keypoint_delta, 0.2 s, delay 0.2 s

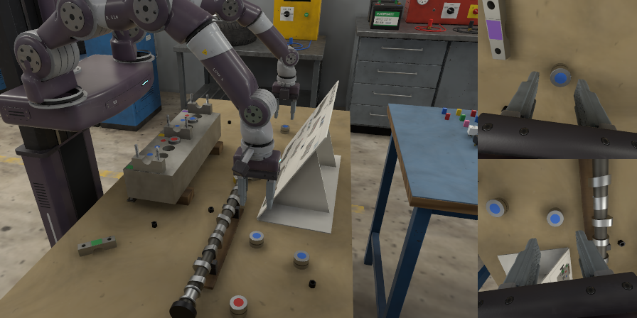R 39 502 699, 1 100 0, -97 1 24, 50. L 172 557 1328, 0 100 0, 97 0 -24, 50. Base. Camera 627, 0 49 87, 100 0 0

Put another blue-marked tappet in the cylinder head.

R505504497499501500499500500 L505503497499500500499499500 B500500500
